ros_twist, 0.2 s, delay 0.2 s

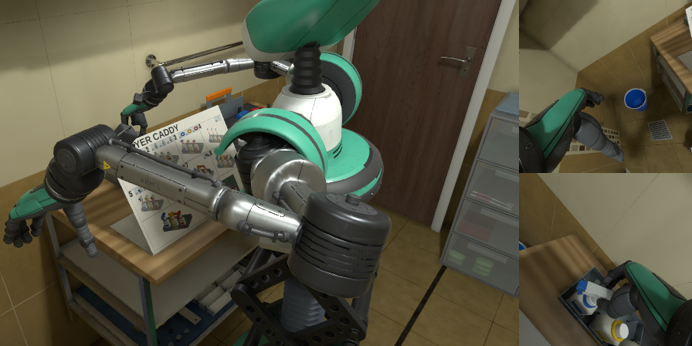R 597 -183 178, -2 1 -100, 100 0 -2, 15, tips 15 31 124, 24 59 125, 6 62 125, -10 40 62, -21 39 56. L 301 437 336, -1 0 -100, -100 0 1, 96, tips 15 12 123, 21 -106 124, 4 -106 125, -12 -107 122, -28 -104 102. Base. Camera -162 834 797, 27 -81 -52, -94 -34 4

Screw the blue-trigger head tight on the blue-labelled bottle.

right_twist: {linear: {x: -0.003, y: -0.002, z: 0.000}, angular: {x: 0.01, y: -0.01, z: -2.08}}
right_gripper: {position: 0.000}
right_thumb: {thumb_x: 0.000, thumb_y: 0.000, thumb_z: 0.000}
right_index: {index_x: 0.000, index_y: 0.000, index_z: 0.000}
right_middle: {middle_x: 0.000, middle_y: 0.000, middle_z: 0.000}
right_ring: {ring_x: 0.000, ring_y: 0.005, ring_z: -0.005}
right_little: {little_x: -0.003, little_y: -0.001, little_z: -0.008}
left_twist: {linear: {x: 0.000, y: 0.000, z: 0.000}, angular: {x: 0.00, y: 0.00, z: 0.00}}
left_gripper: {position: 0.096}
left_thumb: {thumb_x: 0.000, thumb_y: 0.000, thumb_z: 0.000}
left_index: {index_x: 0.000, index_y: 0.000, index_z: 0.000}
left_middle: {middle_x: 0.000, middle_y: 0.000, middle_z: 0.000}
left_ring: {ring_x: 0.000, ring_y: 0.000, ring_z: 0.000}
left_little: {little_x: 0.000, little_y: 0.000, little_z: 0.000}
cmd_vel: {linear: {x: 0.000, y: 0.000}, angular: {z: 0.00}}
